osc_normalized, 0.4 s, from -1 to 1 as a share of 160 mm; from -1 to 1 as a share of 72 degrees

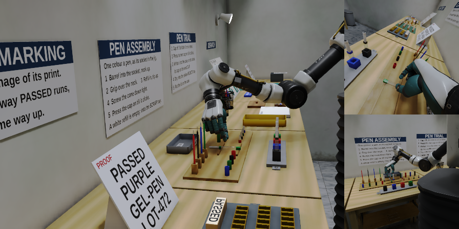R 575 -179 63, -22 22 -95, 59 80 5, 7, tips 15 31 124, 15 63 126, 6 44 74, -10 40 66, -21 39 60. Base. Camera 1095 922 394, -28 -94 -20, -95 30 -5

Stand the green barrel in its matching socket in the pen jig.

[-0.004, -0.002, -0.187, 0.005, 0.009, 0.007, 0.85, 0.000, 0.000, 0.000, 0.000, 0.000, 0.000, 0.000, 0.000, 0.000, 0.000, 0.000, 0.000, 0.000, 0.000, 0.000, 0.000, 0.000, 0.000]
